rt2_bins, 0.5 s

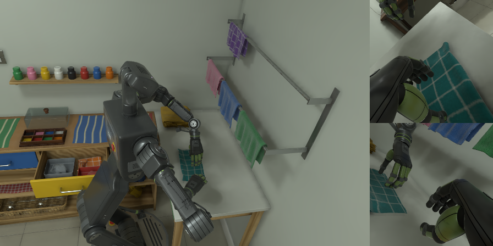R 317 -179 271, 53 33 -78, 66 42 62, 30, tips 15 25 124, 21 69 125, 4 69 125, -12 70 122, -28 71 109. L 409 36 213, 0 -1 -100, 29 96 -1, 69, tips 15 -5 124, 21 -89 125, 4 -89 125, -12 -90 121, -26 -88 109. Base. Camera -253 -949 1383, 40 69 -60, 89 -44 10

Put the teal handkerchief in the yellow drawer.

0 128 128 128 128 128 128 176 128 128 128 128 128 128 128 128 128 128 128 128 128 128 128 129 127 111 128 128 135 69 128 128 128 128 128 128 128 128 128 128 128 128 128 128 128 128 128 128
